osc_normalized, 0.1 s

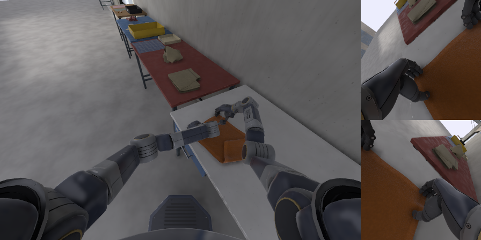R 655 -289 817, 0 0 -100, 76 64 0, 54, tips 15 12 124, 21 81 126, 4 80 125, -12 81 121, -28 83 110. L 527 -105 817, 0 1 -100, -90 -44 -1, 55, tips 15 -10 124, 21 -80 125, 4 -80 125, -12 -81 122, -28 -83 110. Base. Head 0 52. Camera 109 -1 1482, 62 0 -78, 0 -100 0

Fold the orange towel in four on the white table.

[0.000, 0.000, 0.000, 0.000, 0.000, 0.000, 0.06, 0.000, 0.008, 0.000, 0.000, -0.007, 0.000, 0.000, 0.000, 0.000, 0.000, -0.008, 0.000, 0.000, -0.006, 0.000, 0.000, 0.000, 0.000, 0.000, 0.000, 0.000, 0.06, 0.000, 0.000, 0.000, 0.000, 0.007, -0.001, 0.001, 0.008, -0.001, 0.000, 0.007, 0.000, 0.000, 0.007, 0.000, 0.000, 0.000, 0.000, 0.000, 0.000]
